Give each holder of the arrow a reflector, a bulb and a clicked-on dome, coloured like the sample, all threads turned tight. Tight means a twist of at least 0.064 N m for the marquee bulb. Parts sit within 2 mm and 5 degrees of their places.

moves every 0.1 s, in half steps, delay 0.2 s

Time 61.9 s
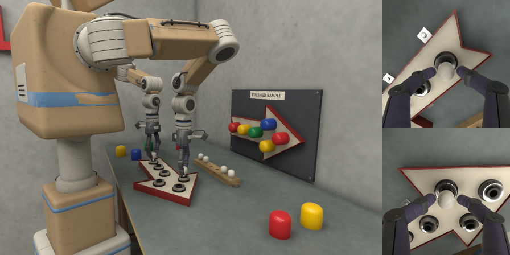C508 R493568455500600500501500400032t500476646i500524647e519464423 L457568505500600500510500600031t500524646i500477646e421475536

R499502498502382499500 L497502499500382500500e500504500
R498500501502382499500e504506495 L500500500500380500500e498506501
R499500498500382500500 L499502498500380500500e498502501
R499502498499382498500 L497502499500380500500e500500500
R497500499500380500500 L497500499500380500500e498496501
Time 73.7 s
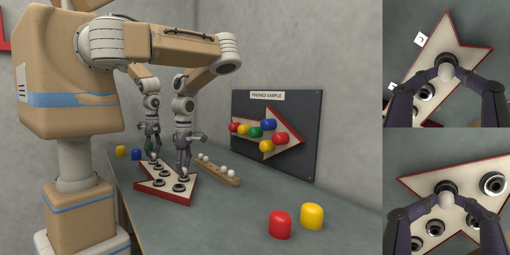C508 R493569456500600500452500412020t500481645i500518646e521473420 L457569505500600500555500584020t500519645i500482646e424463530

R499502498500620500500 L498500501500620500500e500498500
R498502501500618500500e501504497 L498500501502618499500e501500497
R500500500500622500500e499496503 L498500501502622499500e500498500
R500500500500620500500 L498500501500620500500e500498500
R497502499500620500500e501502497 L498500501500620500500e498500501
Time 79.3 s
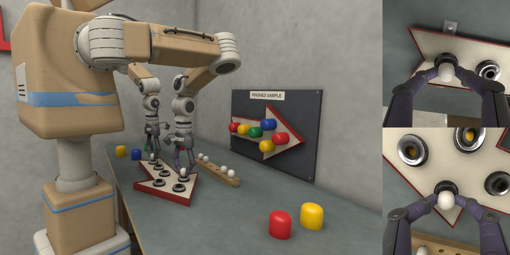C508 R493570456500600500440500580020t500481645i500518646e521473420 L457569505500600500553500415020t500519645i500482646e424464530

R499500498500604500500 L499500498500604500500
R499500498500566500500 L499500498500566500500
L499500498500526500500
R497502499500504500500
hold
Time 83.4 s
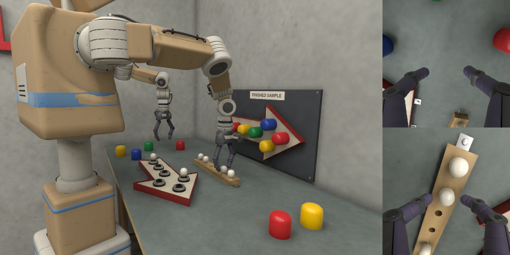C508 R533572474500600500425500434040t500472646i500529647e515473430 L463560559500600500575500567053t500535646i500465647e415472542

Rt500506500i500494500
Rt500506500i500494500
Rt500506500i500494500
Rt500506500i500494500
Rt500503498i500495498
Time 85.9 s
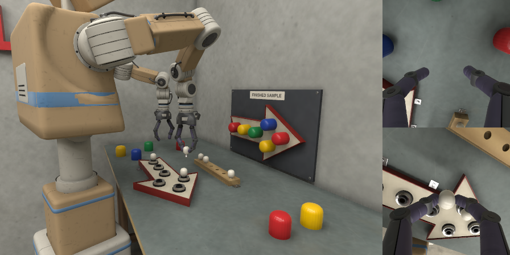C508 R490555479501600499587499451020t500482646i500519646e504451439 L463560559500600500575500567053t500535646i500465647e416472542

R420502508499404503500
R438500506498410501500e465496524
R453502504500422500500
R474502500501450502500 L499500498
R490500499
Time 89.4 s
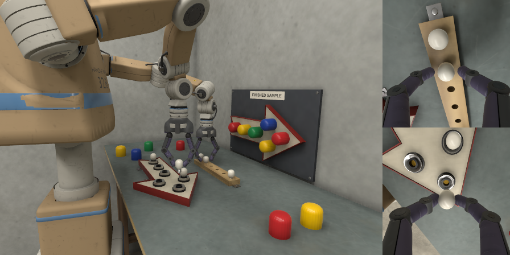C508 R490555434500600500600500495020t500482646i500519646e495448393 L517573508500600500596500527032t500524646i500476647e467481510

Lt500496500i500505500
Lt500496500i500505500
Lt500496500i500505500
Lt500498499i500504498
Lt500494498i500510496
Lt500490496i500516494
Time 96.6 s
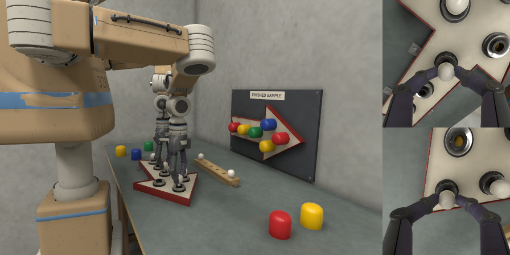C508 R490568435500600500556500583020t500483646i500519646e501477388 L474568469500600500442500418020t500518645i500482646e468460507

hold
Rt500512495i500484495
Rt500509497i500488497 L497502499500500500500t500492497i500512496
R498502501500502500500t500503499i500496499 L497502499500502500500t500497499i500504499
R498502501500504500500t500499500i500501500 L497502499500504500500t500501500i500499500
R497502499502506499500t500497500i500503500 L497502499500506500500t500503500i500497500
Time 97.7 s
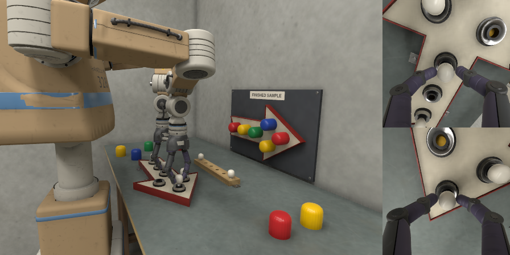C508 R489568435500600500559500581029t500478646i500524647e501477388 L474568469500600500441500420029t500523646i500478647e468461507

R499500498500386500500t500499500 L499502498500390500500
R499500498500384500500 L499502498500388500500
R499502498500384500500 L497502499502388499500
R499502498500382500500 L497502499502388499500
R497500499500382500500e491468515 L499500498500388500500
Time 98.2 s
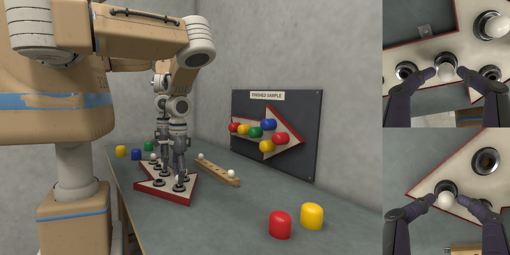C508 R490568435500600500452500587031t500476646i500524647e500469391 L474568469499600500543500410031t500524646i500476647e467467512

R497500499500382500500 L499500498500386500500
R499500498501386497500 L497502499502390499500
R499502498502384499500e498494504 L497502499502390499500e500516507
R499502498500382500500e502506496 L499500498500388500500
R499502498500384500500 L500502500500388500500
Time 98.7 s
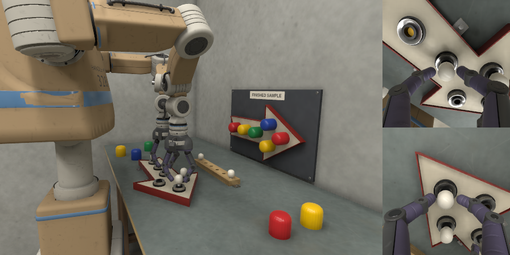C508 R490568435500600500400500502031t500476646i500524647e498463394 L474568469500600500599500488031t500524646i500476647e467472514

R499500498502384499500e500498500 L499502498500388500500e499510503
R497500499502382499500e502504499 L497502499500386500500e502496499
R497502499500384500500e502504499 L499500498500390500500
R499502498499386498500e498502501 L497500499500390500500e499504498
R499502498501382497500e498500501 L497502499500386500500e501496494
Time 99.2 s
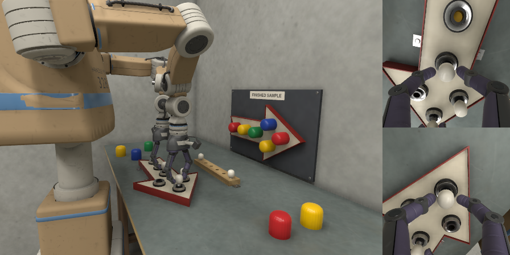C508 R490568435500600500441500419031t500476646i500524647e498463394 L474568469500600500570500571031t500524646i500476647e466474515

R497502499502384499500e500498500 L497502499500390500500
R500500500500382500500e500504500 L499500498500388500500
R500500500500384500500 L500502500500388500500e500498500
R499502498500386500500e500500500 L500502500500390500500
R496500498502384499500e502502496 L497500499500390500500
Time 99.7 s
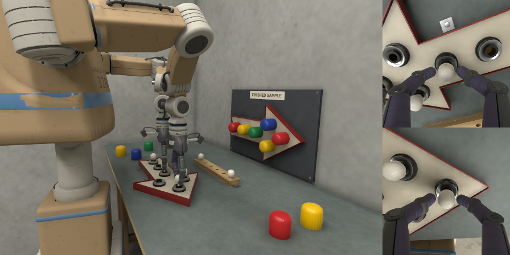C508 R490568435500600500550500413031t500476646i500524647e498463394 L474568469500600500468500595031t500524646i500476647e466474515

R497502499502384499500e500500500 L496502498500390500500e500504500
R499500498499392498500 L497500499500396500500e500494500
R499502498500432500500 L497500499500434500500
R497502499500472500500 L500502500500474500500
L500502500
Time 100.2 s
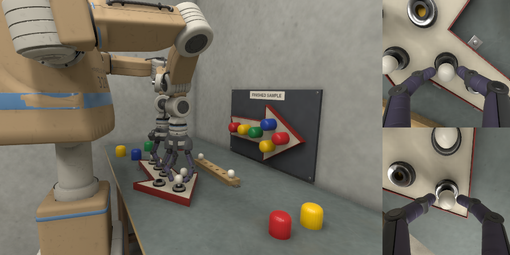C508 R490568435500600500599500487031t500476646i500524647e498462395 L474568469500600500406500535031t500524646i500476647e466474515

hold
Rt500505500i500495500 Lt500496501i500505500
R499500498500504500500 L499500498500502500500
R500500500500506500500t500505500i500495500 L499500498500504500500t500496500i500505500
R500500500500506500500t500505500i500499500 L499502498500506500500t500494500i500505500
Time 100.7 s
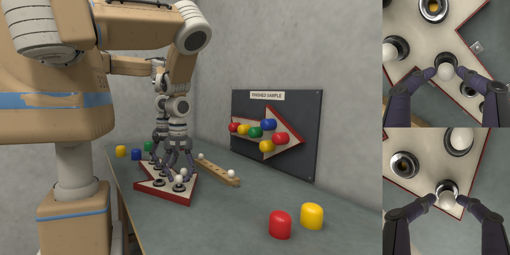C508 R490568435500600500600500499028t500478646i500522647e497461395 L474568469500600500403500524028t500522646i500478647e466474515

R497500499500514500500t500502499i500498499 L497502499502514499500t500499500i500506500
R497502499500552500500t500505498i500491497 L497502499500550500500t500497499i500504499
R499502498500596500500t500509496i500485494 L497502499500592500500t500493497i500511496e503482493
R499502498500620500500t500510496i500482493 L497502499500616500500t500489495i500516493
R499502498500622500500t500510496 L497502499500618500500t500489496i500517493
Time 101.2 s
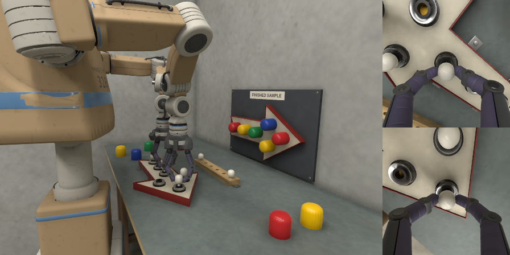C508 R490568435500600500592500461021t500482646i500519646e498464394 L474568469500600500418500558021t500519646i500481647e466473514

R497500499500626500500i500484494 L497502499500620500500t500488496i500517493
R497500499500622500500 L499500498500618500500t500489496e503478489
R497500499500622500500 L499500498500618500500
R497500499500624500500 L497500499500618500500
R497502499500626500500 L497500499500620500500e502476485
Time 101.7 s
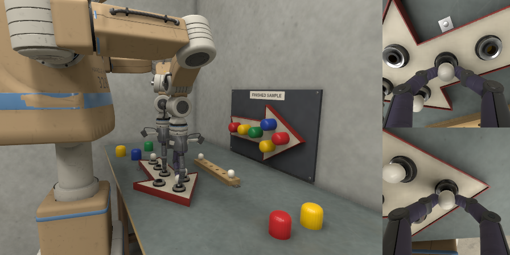C508 R490568435500600500518500402020t500482645i500518646e500470391 L474568469500600500501500600020t500518646i500482647e467469513

R497500499500626500500e501514494 L499500498500620500500
R497500499500624500500e499506503 L497502499500618500500
R497500499500624500500e499498503 L497500499500620500500
R497500499500624500500e499500503 L497500499500620500500
R497500499501624502500e500498500 L499502498500620500500e500496493
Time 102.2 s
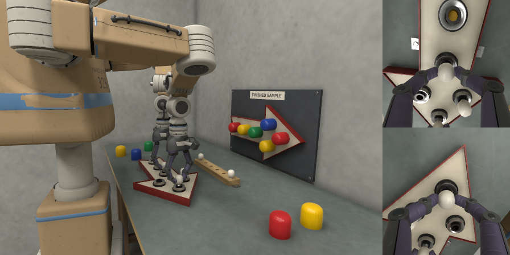C508 R490568435500600500419500442020t500482646i500518646e501476389 L474568469500600500588500547020t500518646i500482646e468463509

R497500499501624502500 L497500499500618500500
R497502499500624500500e500502500 L497500499500618500500e501502502
R497502499500624500500e498496501 L497502499500620500500
R497500499501624502500e499496503 L497502499500618500500e499500503
R497500499501626502500e500498500 L497500499500620500500e499506506
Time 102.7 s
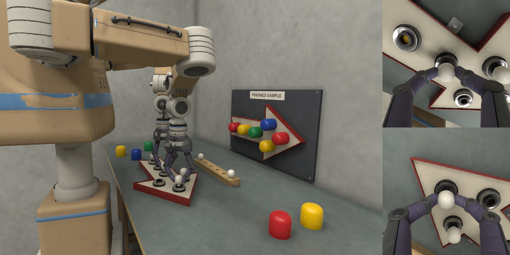C508 R490569435501600500418500557020t500481646i500518646e501476389 L474568469500600500577500436020t500518646i500482646e468461507

R497500499501626502500e501502502 L497500499500620500500
R497500499500624500500e500498500 L497502499500620500500e500502504
R497500499501624502500 L497500499500618500500
R498502501501624502500e500502500 L497500499500620500500e500504500
R497502499501616502500 L497500499500612500500
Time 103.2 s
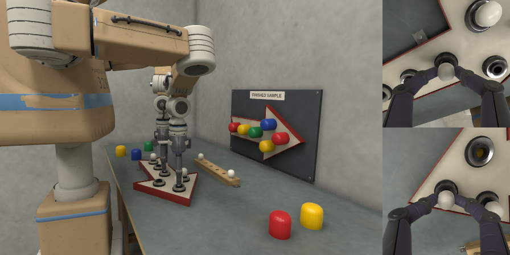C508 R490569435500600500504500600020t500481646i500518646e501476389 L474568469500600500491500400020t500518646i500482646e468461507

R497500499500574500500 L497500499500572500500
R497500499500530500500
R497500499500506500500
L497500499500500500500
hold
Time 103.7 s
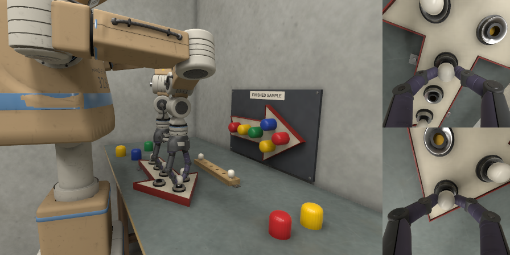C508 R490569435500600500566500575020t500481645i500518646e501478388 L474568469500600500433500426020t500518646i500482647e468460507

Rt500508497i500489496 Lt500492497i500513495
R497500499500502500500t500503499i500496499 L497500499500502500500t500497499i500505499
R497500499500504500500t500499500i500501500 L497500499500504500500t500501500i500499500
R497500499500506500500t500497500i500503500 L497500499500506500500t500503500i500497500
R498500501500498500500t500496500i500503500 L497502499500498500500t500505500i500496500
R500502500500456500500e499484506 L499502498500458500500
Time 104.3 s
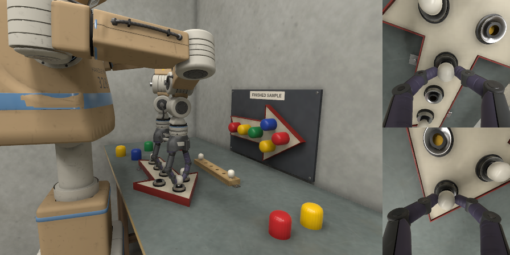C508 R490569435500600500567500574023t500480646i500520647e501478388 L474568469500600500431500427023t500519646i500480647e468460507

R499502498499412498500i500502500 L500500500500416500500
R499500498501388497500t500499500i500502500 L500500500500392500500
R497500499500384500500t500499500 L497502499500388500500i500499500
R499500498500384500500e497474511 L499502498500390500500
R499502498500386500500 L500502500502390499500
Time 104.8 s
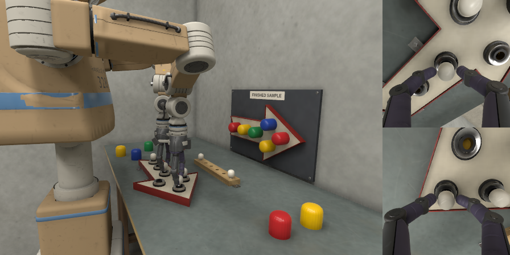C508 R490569435500600500512500599029t500477646i500523646e501474390 L474568469500600500484500401030t500524646i500477647e468463509

R499502498500386500500 L497502499502390499500
R497500499500382500500e491472513 L497500499500388500500
R497500499500382500500t500499500 L497500499500388500500t500501500
R499502498500384500500 L499500498502388499500
R499502498500382500500e494488509 L499502498502386499500
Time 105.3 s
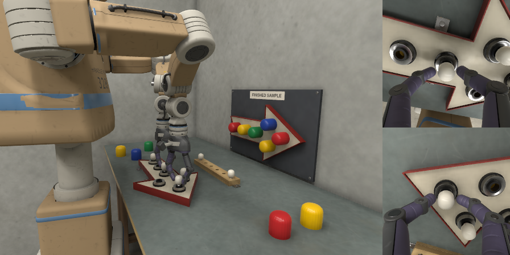C508 R490569435500600500420500560031t500476646i500524646e499467392 L474568469500600500574500433031t500524646i500476647e467469513

R499502498502384499500e496494505 L497502499500388500500
R497500499502384499500e498500501 L497502499500390500500
R499500498499386498500e502502499 L499502498500390500500
R499500498499384498500e502502499 L499502498500388500500e501504497
R498502501500384500500e500500500 L499500498500388500500e501494497
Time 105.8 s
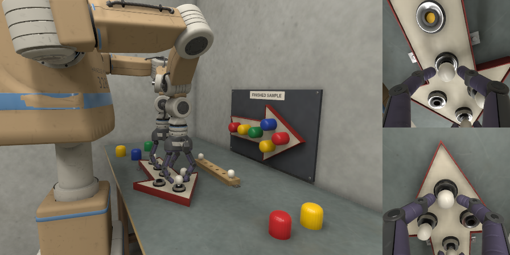C508 R490569435500600500408500460032t500475646i500524646e498464394 L474568469500600500596500527032t500525646i500476647e466474515

R497502499500384500500e500504500 L497502499500388500500
R499500498502382499500 L497500499500388500500e500500500
R499502498502384499500e500498500 L499500498500390500500e502494496
R499502498500384500500e500502500 L499500498500388500500
R500500500500386500500e502504499 L498502501500390500500e499504503
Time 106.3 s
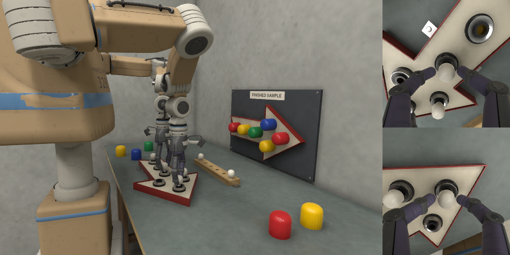C508 R490569435500600500489500401032t500475646i500524646e498464394 L474568469500600500528500596032t500525646i500476647e466475515

R499500498500382500500e502504499 L498502501500386500500e502496499
R497502499500384500500e502500499 L499500498500390500500
R497502499502384499500e498500501 L499500498500390500500e501502497
R497502499502384499500 L497502499500388500500e500500500
R498502497499392498500 L497502499500394500500
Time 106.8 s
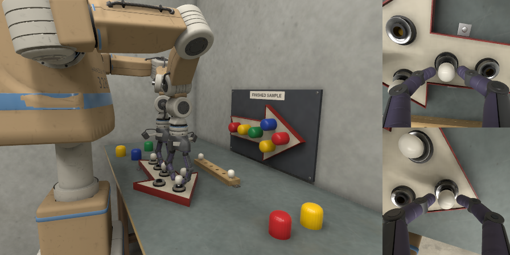C508 R490569435500600500581500441032t500475646i500524646e498464394 L474568469500600500434500575032t500525646i500476647e466474515

R499500498500428500500 L497502499500432500500
R497500499500472500500 L499502498500474500500
R500500500
L497500499
hold
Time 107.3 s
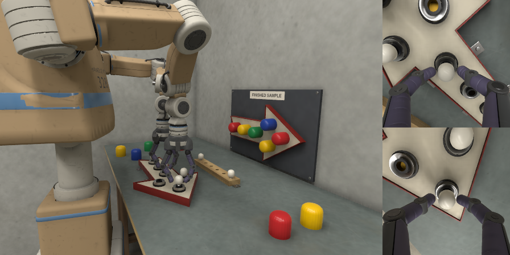C508 R490569435500600500600500499032t500475646i500524646e497461396 L474568469500600500403500524032t500525646i500476647e466475515

Rt500504500i500495500 Lt500495500i500506499
R499502498500502500500
R499502498500504500500t500504500 L500502500500504500500t500495500i500506500
R497502499500506500500t500504500i500498500 L499502498500506500500t500495500i500502500
R497500499500514500500t500504500i500501500 L497502499500514500500t500499500
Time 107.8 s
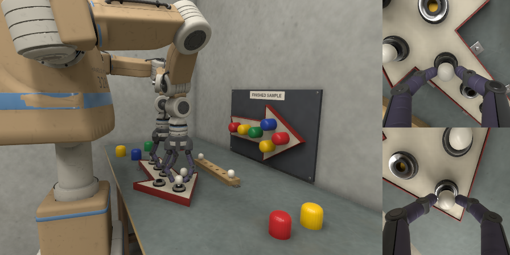C508 R490569435500600500600500498025t500479646i500520647e497461396 L474568469500600500403500525024t500520646i500480647e466475515

R497500499500552500500t500501500 L497502499500550500500t500496498i500507497
R499502498500596500500t500502499i500492498 L497502499500592500500t500492497i500514495e503482493
R499502498500618500500t500506498i500486496 L499502498500614500500t500490496i500517493
R499502498500624500500t500510496i500482494 L499500498500620500500i500516494
R497502499500624500500i500485494 L497500499499618498500t500490496i500516494e503480493
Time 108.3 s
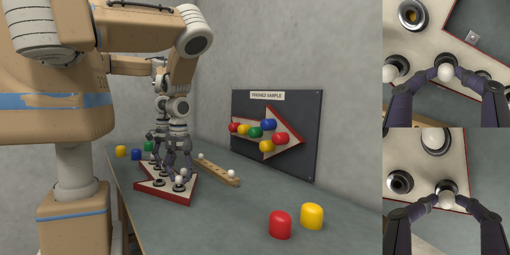C508 R490569435500600500588500452022t500481646i500520647e498463394 L474569469500600500425500566021t500519646i500481646e466474515

R498502501500624500500t500511496i500485494 L497500499499618498500
R498502501500624500500 L497500499500620500500
R497500499500622500500 L499500498500618500500e503474486
R497500499500624500500i500484494 L499500498500620500500
R497502499500622500500 L497500499500618500500
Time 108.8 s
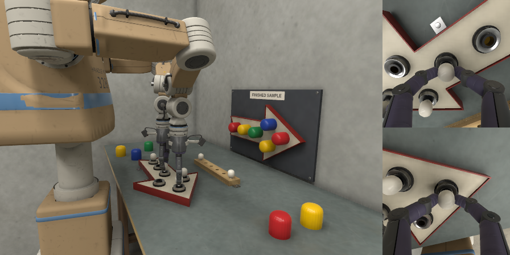C508 R490569435500600500494500400020t500481645i500518646e501472391 L474569469500600500523500597020t500519645i500482646e467469513

R499502498500624500500e502512499 L497500499500618500500
R499500498500624500500 L497500499500620500500
R497500499500624500500e499498503 L499500498500618500500e502476480
R499502498500624500500e499496503 L499500498500618500500e503486489
R499502498500622500500e499496506 L497500499499618498500
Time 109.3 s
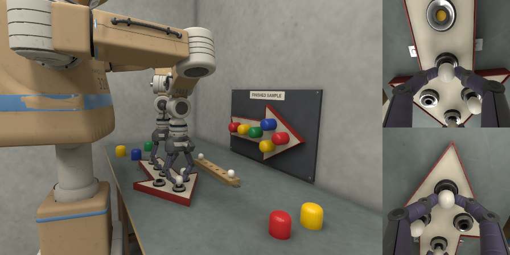C508 R490569435500600500408500461020t500481645i500518646e501477389 L474569469500600500596500526020t500519645i500482646e467463509

R497502499500624500500e498500501 L497500499499620498500e499500498
R497500499501624502500e500502500 L497500499502620499500e500504500
R497502499501624502500e500498500 L499500498500618500500
R497502499501624502500e500502500 L499500498500616500500e499504503
R497500499500622500500e499500503 L497500499500618500500
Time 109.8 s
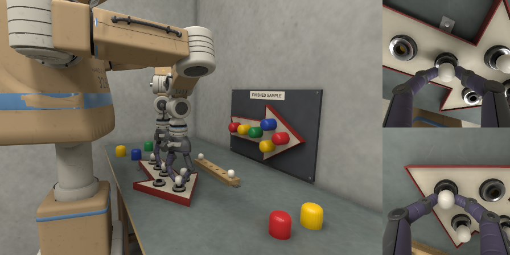C508 R490569435500600500425500566020t500481645i500518646e501476389 L474569469500600500569500427020t500519645i500482646e468461508

R497500499501624502500e500500500 L497500499500620500500e499504506
R497502499501624502500e501502497 L497500499500620500500
R497502499501626502500 L497502499500620500500e501500497
R497500499500618500500e500502500 L497500499500612500500e500504500
R497500499500572500500 L497500499500570500500
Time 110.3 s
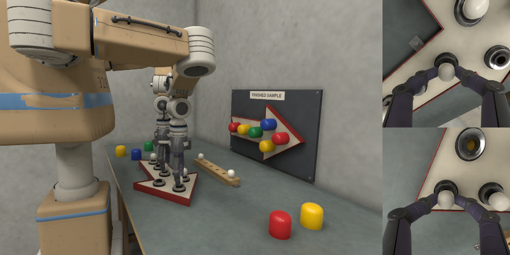C508 R490569435500600500527500596020t500481645i500518646e501476389 L474569469500600500469500405020t500519645i500482646e468461508

R497500499500530500500
R497500499500506500500
hold
hold
R497500499500502500500t500508497i500488496 L497500499500502500500t500492498i500512496
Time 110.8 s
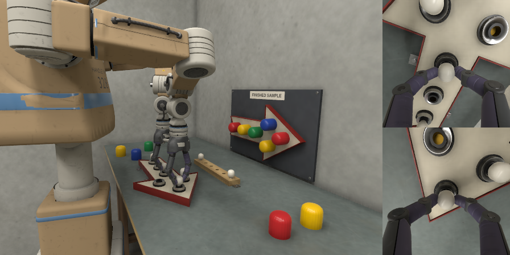C508 R490569435500600500566500575020t500481645i500518646e501477389 L474569469500600500433500426020t500519645i500482646e468462507

R497500499500504500500t500503499i500496499 L497500499500504500500t500497499i500504499
R497500499500504500500t500499500i500501500 L497500499500506500500t500501500i500499500
R497500499500498500500t500497500i500503500 L497500499500498500500t500503500i500497500
R497502499500468500500t500496500i500503500 L497500499500458500500t500504500i500497500
R497502499500432500500 L497502499500414500500
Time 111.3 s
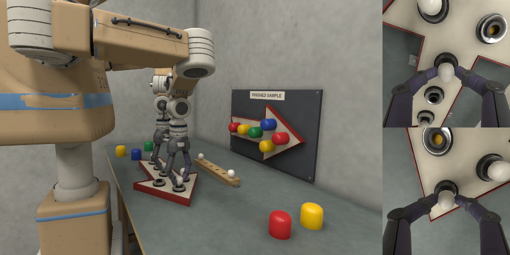C508 R490569435500600500567500574024t500480646i500520647e501477389 L474569469500600500432500427024t500520646i500480647e468461507

R500502500502414499500i500502500e499474506 L500502500500392500500t500501500
R500500500502410499500i500502500 L500502500500388500500i500499500
R499500498500408500500t500499500 L499500498500386500500t500501500i500498500
R497500499500408500500 L497500499500386500500
R497502499500410500500 L497502499502388499500
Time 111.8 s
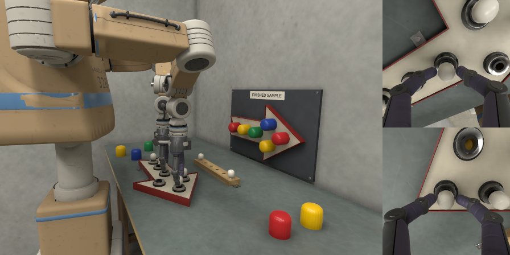C508 R490569435500600501510499600030t500477646i500523647e501473390 L474569469500600500505500400029t500523646i500478647e467465511

R499502498499408498500 L497502499502386499500
R499500498499408498500e494474513 L499502498500386500500
R497500499500408500500 L500502500500386500500
R497500499500410500500 L500500500500388500500e499514503
R499502498500408500500 L499500498500386500500
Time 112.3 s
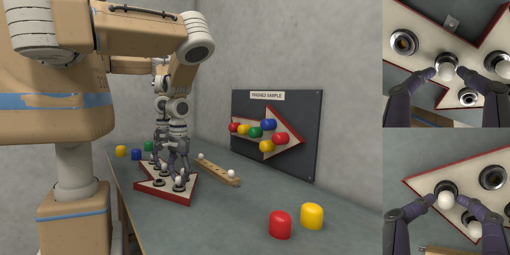C508 R490569435500600500433500574031t500476646i500524647e499468393 L474569469500600499588500452031t500524646i500476647e467471514

R499502498500412500500e500496500 L497500499500388500500
R497500499500410500500 L497502499500386500500
R497502499500410500500e502502499 L497502499501388502500e501500494
R497500499502410499500 L499500498500388500500
R499502498502410499500e502502499 L499500498500386500500e500500500
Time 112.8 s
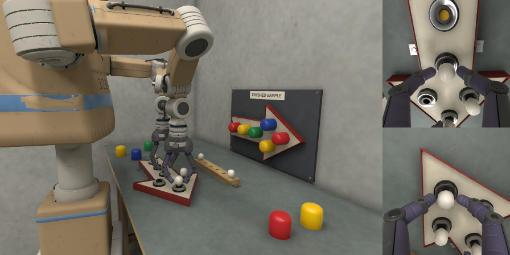C508 R490569435500600500400500493031t500476646i500524647e498465394 L474569469500600500581500558031t500524646i500476647e466475515

R499502498500410500500 L497502499500388500500e501496497
R499502498500408500500e500502500 L498502501500386500500
R499500498499408498500e502504499 L499502498500386500500e500504500
R497502499500410500500e504510495 L499502498500388500500e502494496
R500500500502416499500 L499500498500396500500
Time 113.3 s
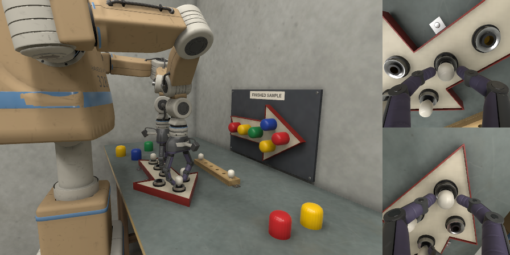C508 R490569435500600500431500428031t500476646i500524647e498464394 L474569469500600500502500600031t500524646i500476647e466475515

R500500500502446499500 L497500499500434500500
L497502499500472500500
hold
hold
R497502499500504500500t500504500i500495500 L497500499500504500500t500496500i500505500
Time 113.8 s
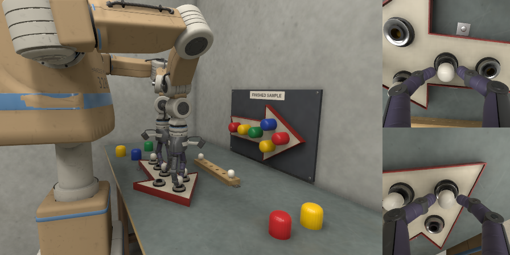C508 R490569435500600500473500404031t500476646i500524647e498464394 L474569469500600500444500583031t500524646i500476647e466476515

L497500499500506500500
R499502498500506500500t500504500i500495500 L500500500500506500500t500496500i500505500
R499502498500512500500t500504501i500495500 L500502500500512500500t500496500i500505500
R499502498500540500500t500499500i500498499 L499502498500550500500t500500501i500502499
R499502498500572500500t500504498i500492497 L497502499500590500500t500496499i500507498e503482493
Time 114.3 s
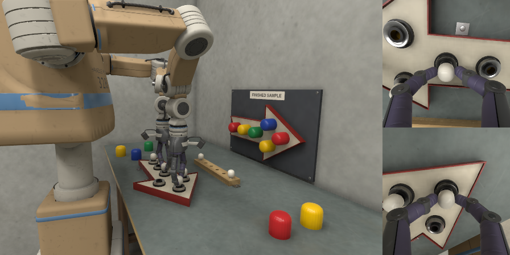C508 R490569435500600500468500405023t500480646i500520647e498464394 L474569469500600500449500586023t500520646i500480647e466475515

R499502498500588500500t500508497i500487495 L499502498500612500500t500492497i500513495
R497502499500592500500t500511496i500484494 L497500499500616500500t500489496i500516494
R498500501500592500500 L497500499500618500500t500490496
R498500501500594500500t500510496 L499500498500618500500t500489496i500516494e504478488
R497500499500592500500 L499500498500614500500
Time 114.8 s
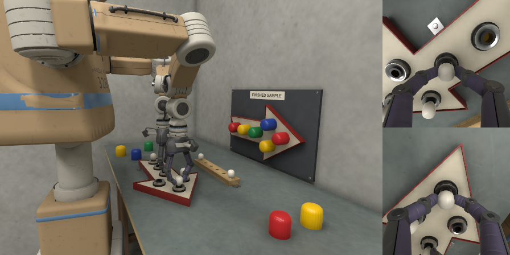C508 R490570435500600500416500445020t500481645i500518646e500469392 L474569469500600500530500595020t500519646i500482646e467472514

R497500499500592500500 L497500499499618498500
R498500501500592500500e502516496 L497500499499618498500e504476491
R498500501500592500500 L499500498500616500500
R499500498500592500500 L499500498500616500500
R499500498500590500500e501514494 L499500498500616500500
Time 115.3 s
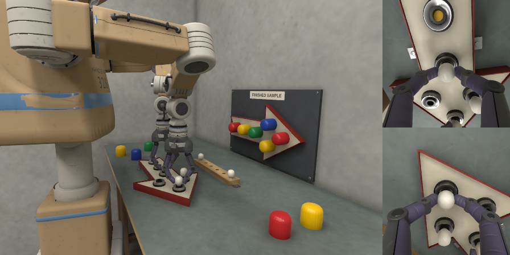C508 R490570435500600500406500533020t500481645i500518646e501475390 L474569469500600500599500511020t500519646i500482646e467465510

R497500499500590500500e500502500 L499500498500616500500
R497500499500592500500 L497500499499616498500e500492496
R499500498500592500500e500496500 L497500499499618498500
R499500498500590500500 L497500499500616500500e500502500
R497500499500592500500e499498503 L499500498500618500500
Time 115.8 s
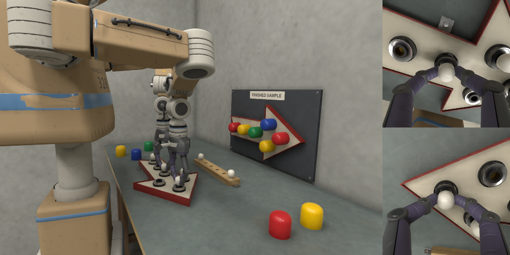C508 R490570435500600500460500591020t500481645i500518646e501477389 L474569469500600500560500420020t500519646i500482646e468462508

R499500498500592500500e500496500 L497500499500616500500e500496500
R499500498500592500500 L497500499499616498500e499500503
R497500499500588500500e499496503 L497502499500610500500
R497500499500558500500t500507498i500490497 L497500499500572500500
Rt500504499i500494498 L501500497
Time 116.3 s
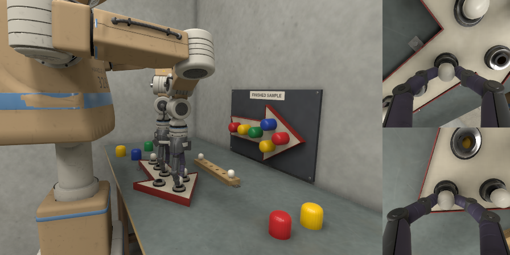C508 R490570435500600500539500592020t500481645i500518646e501477389 L474569469500600500462500408020t500519646i500482646e468462508

R499500498t500505499i500492498
Rt500506498i500490497
Rt500508497i500488496
Rt500509497i500486495
Rt500510497i500485495
R498500497t500510496i500484494
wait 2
R501500497500528500500t500510496i500482493 L499500498500530500500t500488495i500517493e500504500
R501500497500552500500t500511496i500481493 L499500498500552500500t500487495i500519493e500512507
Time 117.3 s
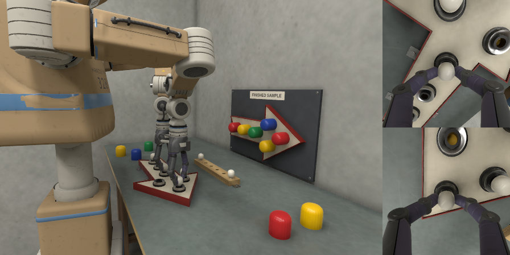C508 R490570435500600500547500588020t500482645i500518647e501477389 L474569469500600500451500413020t500519646i500482646e468461507

R499500498502542499500 L499500498500542500500
Ri500481492
R499500498500504500500
hold
hold
